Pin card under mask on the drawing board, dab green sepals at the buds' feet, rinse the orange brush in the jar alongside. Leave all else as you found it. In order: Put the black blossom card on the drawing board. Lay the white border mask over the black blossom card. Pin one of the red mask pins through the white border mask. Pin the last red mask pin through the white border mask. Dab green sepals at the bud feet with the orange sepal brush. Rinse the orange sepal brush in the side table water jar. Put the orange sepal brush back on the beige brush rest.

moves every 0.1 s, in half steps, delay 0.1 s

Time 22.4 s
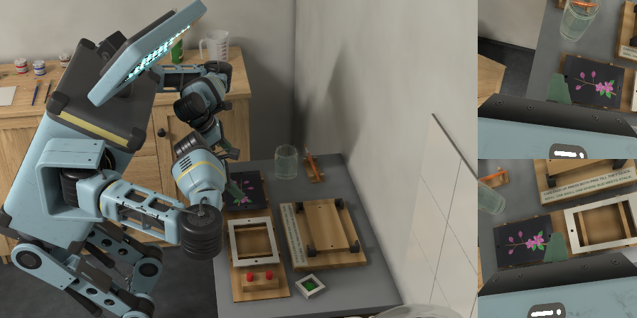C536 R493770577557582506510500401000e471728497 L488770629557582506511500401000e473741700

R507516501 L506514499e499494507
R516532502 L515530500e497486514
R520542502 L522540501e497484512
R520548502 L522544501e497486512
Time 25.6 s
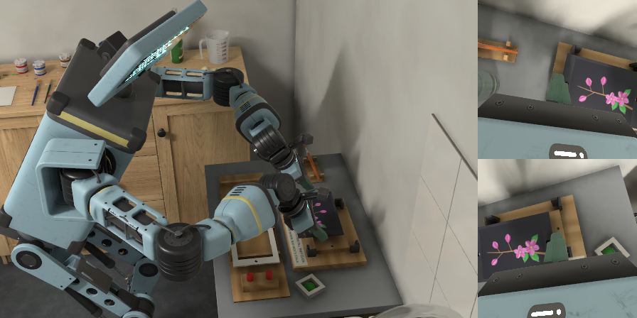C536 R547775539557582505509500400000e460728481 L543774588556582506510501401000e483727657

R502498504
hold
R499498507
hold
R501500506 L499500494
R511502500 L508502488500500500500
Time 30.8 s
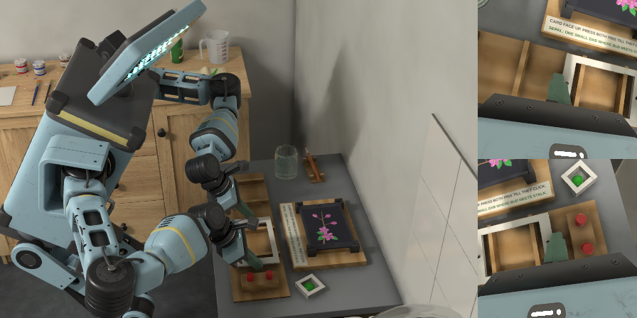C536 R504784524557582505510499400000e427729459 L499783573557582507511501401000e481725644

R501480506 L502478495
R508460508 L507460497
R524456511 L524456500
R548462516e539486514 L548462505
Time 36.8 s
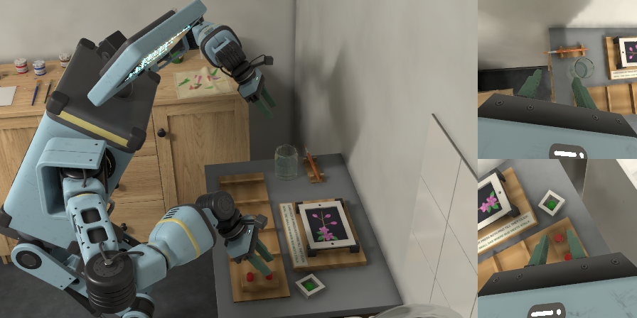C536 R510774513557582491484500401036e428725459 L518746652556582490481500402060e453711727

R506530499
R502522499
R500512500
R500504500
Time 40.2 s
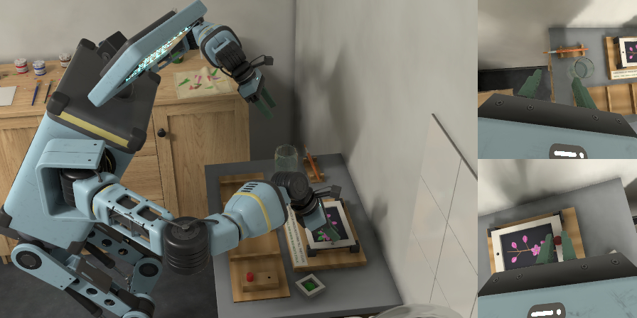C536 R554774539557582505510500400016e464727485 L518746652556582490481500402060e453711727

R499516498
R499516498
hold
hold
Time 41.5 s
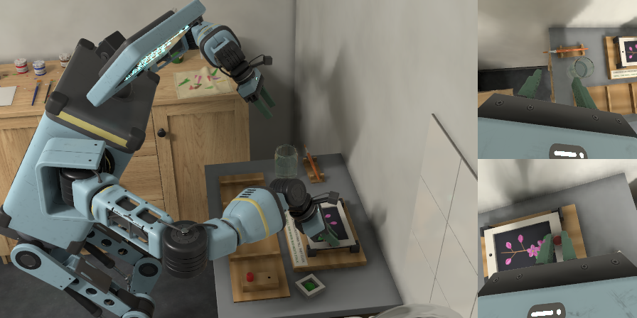C536 R554778539559581505509500400016e463730485 L517746652556582490481500402060e453711727

R500500500
R500496500501500502500
hold
hold
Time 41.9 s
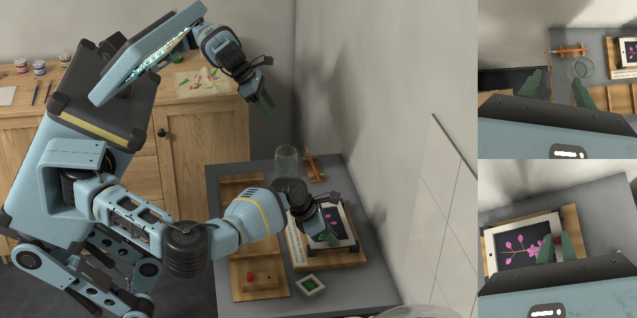C536 R554778539557582506510500400016e464730485 L518746652556582490481500402060e453711727

hold
R500500500
R500502500500500500518
R500504500
hold
R500502500
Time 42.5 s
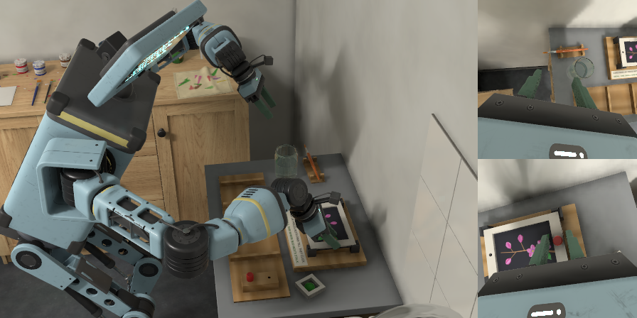C536 R554778539557582506510500400034e464730485 L518746651556582490481500402060e453711727

R500498500
R500482500
R497464497500502500500
R481464491500506500500
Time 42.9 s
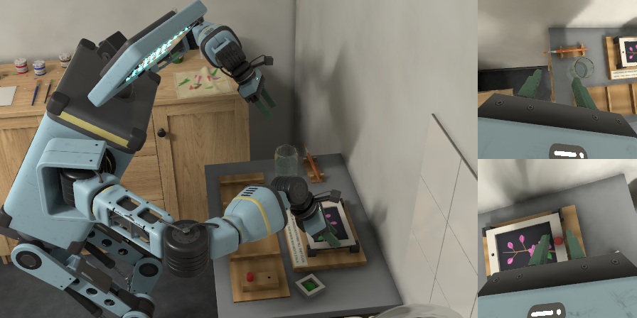C536 R554776539557582505509500400034e464729485 L518746651556582490481500402060e453711727

R465474485500514500500e485478480
R444488472500524500500
R425496463500530500500
R414502459498534501500
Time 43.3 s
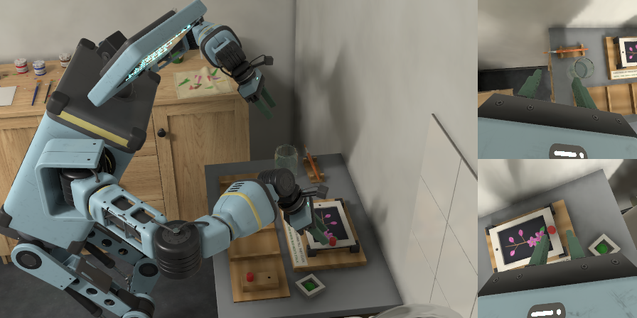C536 R544771534558582498496500400034e460725481 L518746652556582490481500402060e453711727

R413500459500536500500
R412502458501536502500
R414502457501534502500
R412500458498534501500e461496471
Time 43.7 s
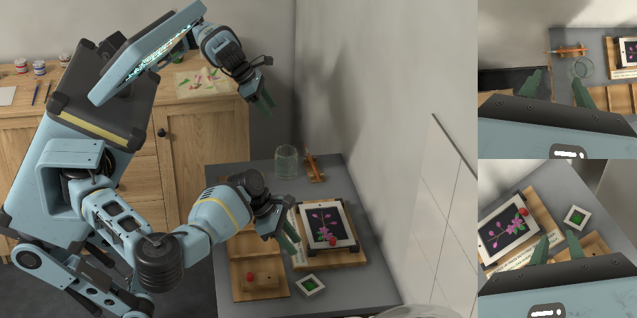C536 R525771525555582483470501405034e451726472 L518746652556582490481500402060e453711727

R410500458498536501500e465490476
R413502459501536502500
R418502461501534502500
R434500470498526501500
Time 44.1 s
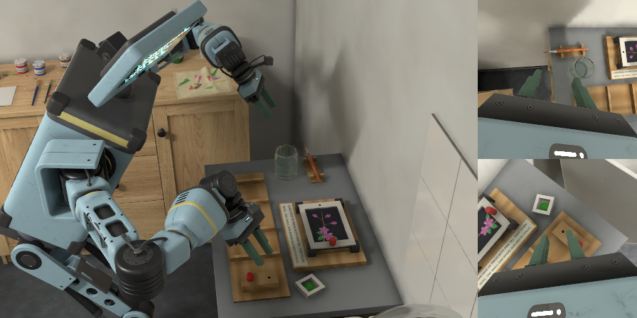C536 R505771516549582469446501416034e442725466 L518746652556582490481500402060e453712727

R456502480499518503500
R478500490
R491500495
R497500499500502500500
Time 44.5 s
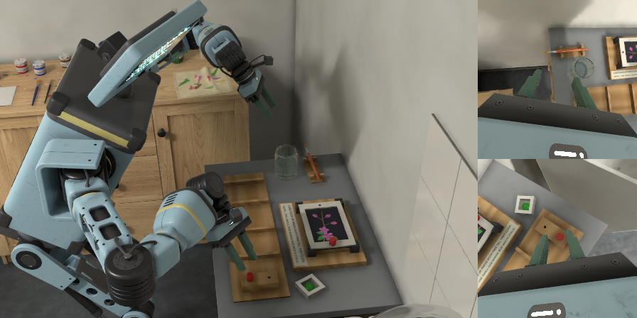C536 R497771513545582464437500422034e437725463 L518746652556582490481500402060e453712727

hold
hold
hold
R505514496
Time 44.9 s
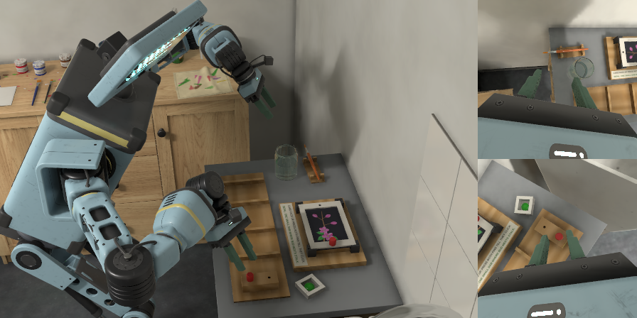C536 R497771512544582464436500423034e437725463 L518746652556582490481500402060e453712727

R510526493
R512534493
R508534494
R505530496
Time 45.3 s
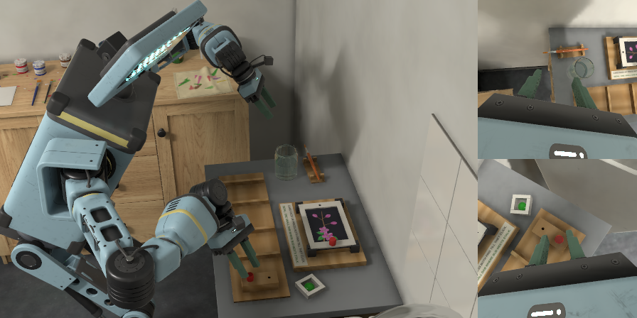C536 R499777511544582464436500423034e437727463 L518746651556582490481500402060e453712727

R501522497
R500514500
hold
hold
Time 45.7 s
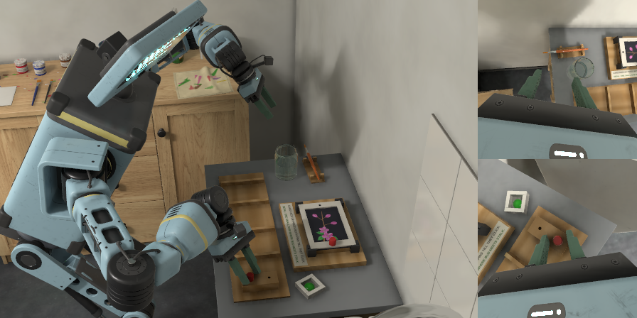C536 R499781511544582464436500423034e437729463 L518746651556582490481500402060e453712727

R500498500500500500466
hold
hold
hold
hold
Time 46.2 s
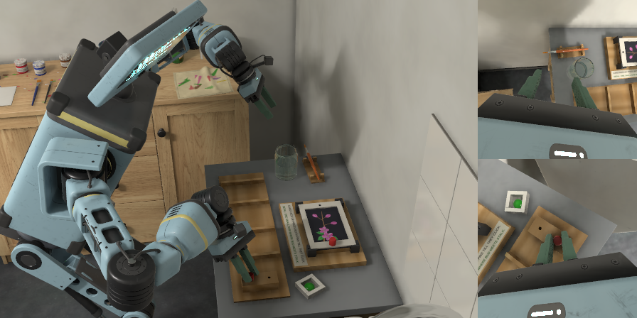C536 R499781511544582464436500423017e437729463 L518746651556582490481500402060e453712727

hold
R500482500
R501464502
R504458505500496500500e503478501
R511460515500492500500
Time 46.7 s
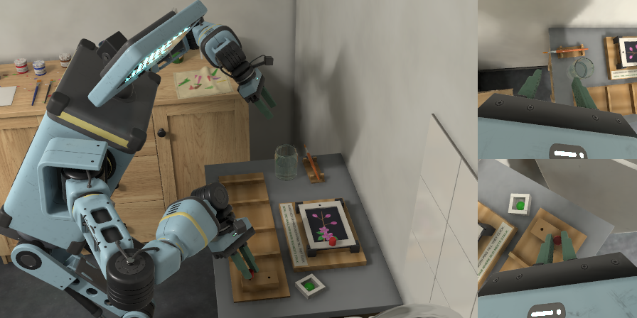C536 R499777511544582464436500423016e437728463 L518746651556582490481500402060e453712727

R526470535500484500500
R544482555500476500500
R554484568500470500500
R557482576500466500500
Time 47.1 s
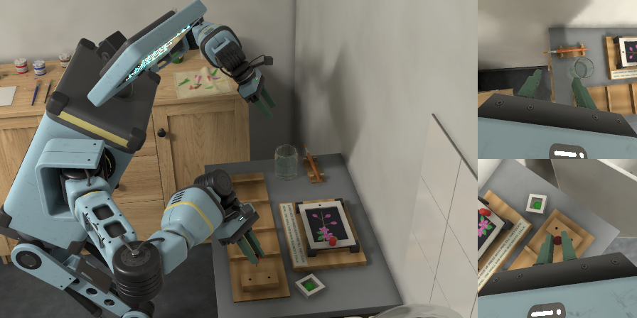C536 R505770518548582469446500416016e443725466 L517746651556582490481500402060e453711727

R558482577500466500500e552490539
R555486576500466500500e547488538
R555490576502466499500
R557492576502466499500
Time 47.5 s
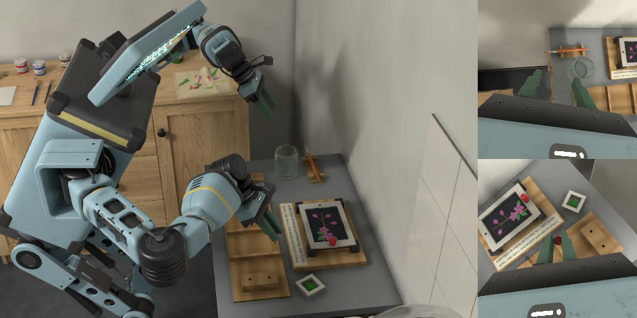C536 R517766535554582482469499405016e454724475 L518746651556582490481500402060e453711727

R555496576501466497500
R555500576499466498500
R555504576500464500500e537498545
R555506576502464499500
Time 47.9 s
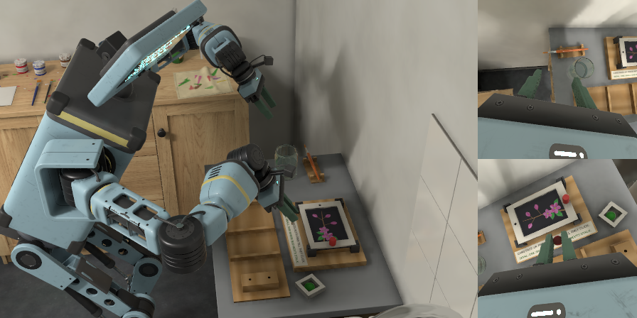C536 R530765552557582496494500400016e463724485 L518746651556582490481500402060e453711727

R553508577502466499500
R553510577502466499500
R548510571502470499500
R541510559500474500500
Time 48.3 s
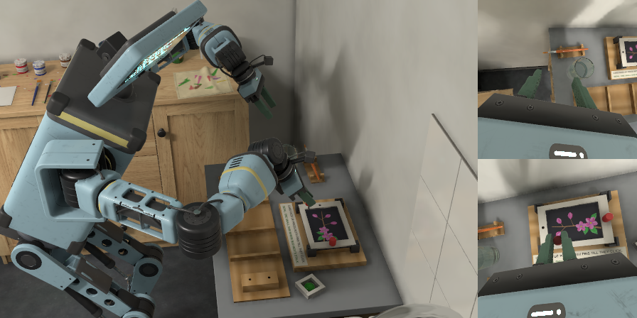C536 R542767569556582512521500402016e471725496 L518746651556582490481500402060e453712727

R527514538500482500500
R512518519
R504514505501496497500
R501506502
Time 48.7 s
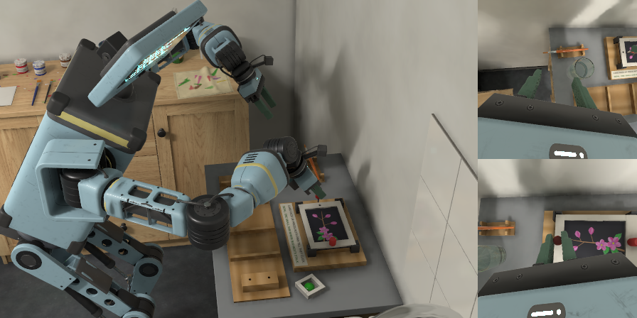C536 R548770578554582520534500406016e475727503 L518746652556582490481500402060e454712727

R500502500500500500500
hold
hold
hold
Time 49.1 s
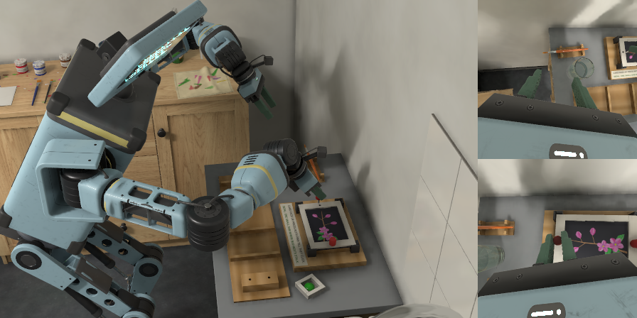C536 R548771578554582520535500406016e475728503 L518746652556582490481500402060e453712727

R505506502
R509512505
R506516504
R502518499
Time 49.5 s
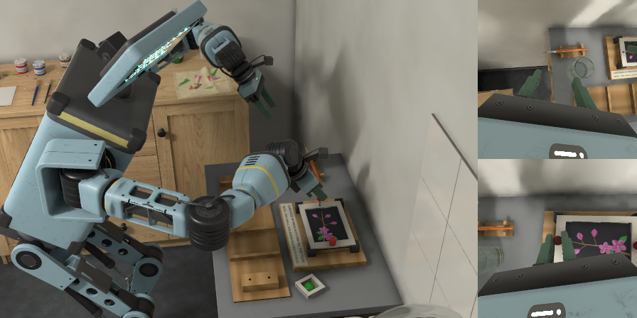C536 R549773579554582520535500406016e475729504 L518746652556582490481500402060e453712727

R499518498
R500514500e501496502
R500512500e501496502
hold
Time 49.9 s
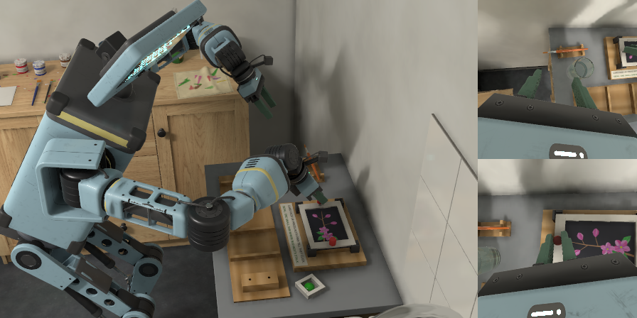C536 R550775579555581520535500406016e475729504 L517746651556582490481500402060e453711727

hold
hold
R500514500
R500526500
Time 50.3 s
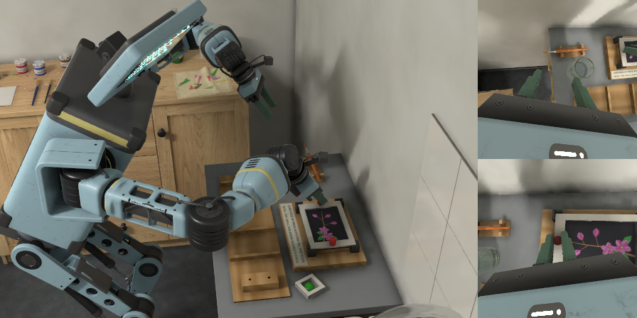C536 R550776579554581520535500406016e475729505 L517746651556582490481500402060e453711727

R500532500
R498536501
R500536500
R498526501
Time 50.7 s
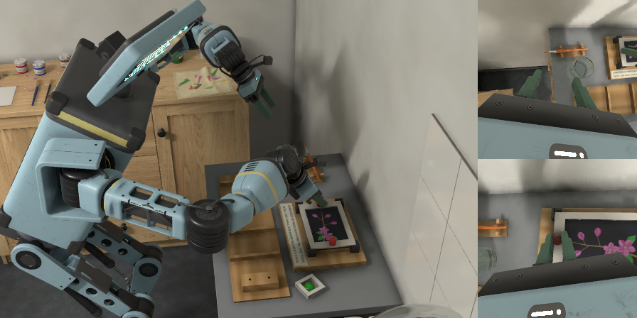C536 R550778579556580520535499406016e475731504 L517746651556582490481500402060e453711727

R498514501
R500500500
R498496501
R498492501
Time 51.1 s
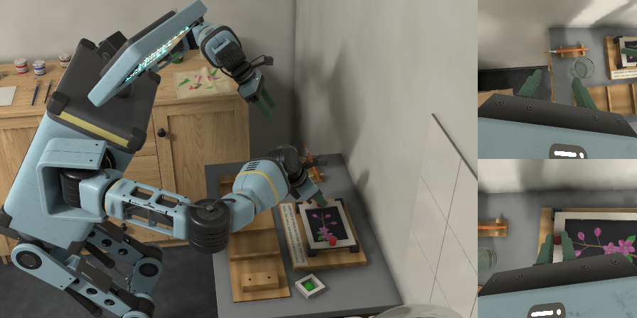C536 R550778579554581520535499406016e475731505 L518746652556582490481500402060e453711727

R498492501501500502500
hold
hold
hold
R498498501
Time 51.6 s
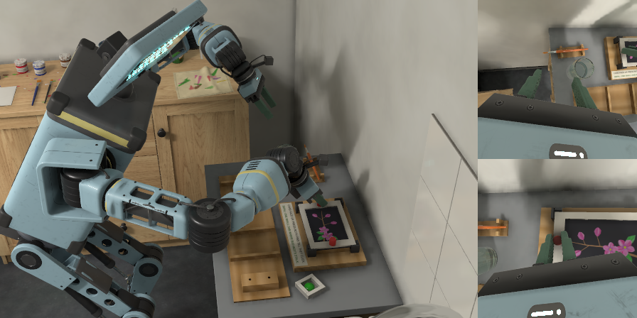C536 R550778579554582520535500406016e475731505 L518746651556582490481500402060e453711727

R498502501500500500518
hold
hold
hold
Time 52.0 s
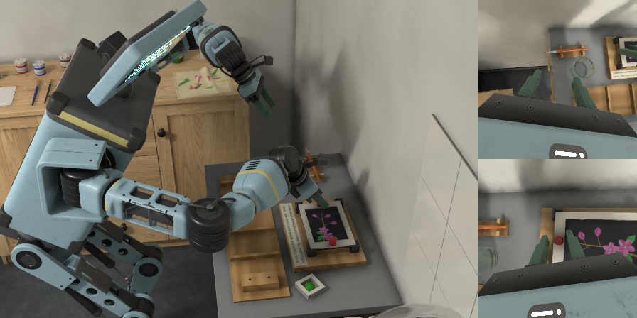C536 R549778579554582520535500406034e475731505 L517746652556582490481500402060e453711727

R502500499
R500488500
R498470501500500500496
R493448499
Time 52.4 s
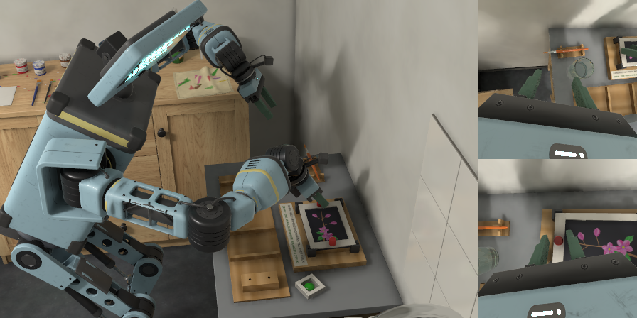C536 R549776579554582520535500406034e475730505 L518746651556582490481500402060e453711727

R490432498
R483428496
R480432498e495460489
R484448498
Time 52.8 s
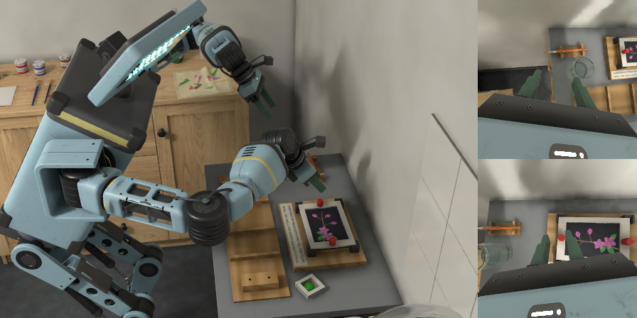C536 R546761579554582520535500406030e475724503 L518746651556582490481500402060e453711727

R490466498
R495486498
R498496501
hold
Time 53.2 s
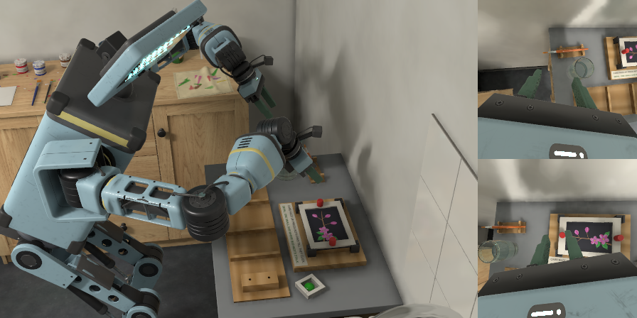C536 R544755578554582520535500406030e474719502 L518746651556582490481500402060e453711727

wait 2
B504505505
B510513513
B516522521
R505502507 B520527526
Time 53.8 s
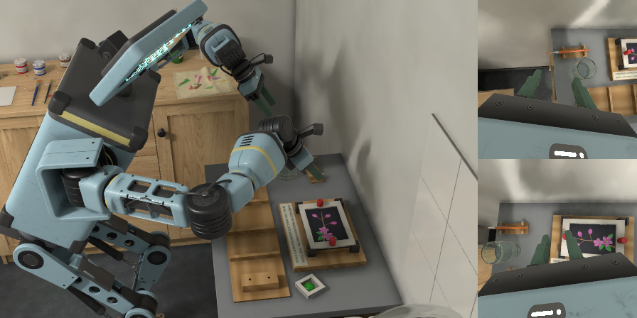C536 R546754583554582521537500407030e478719506 L518746655556582491483501401060e453711730

B521528528
B518524525
B513517518
B506508508
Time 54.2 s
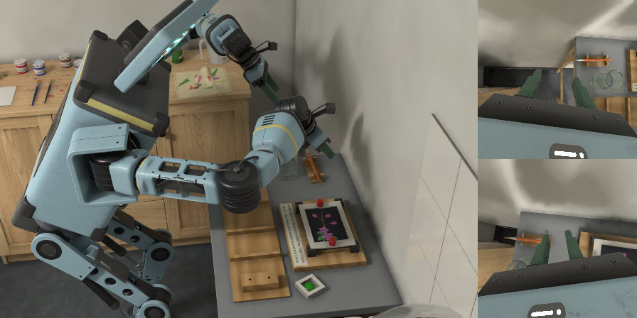C536 R557755609551582525544500410030e494719526 L523746679557582495491500400060e451711747

hold
hold
hold
hold
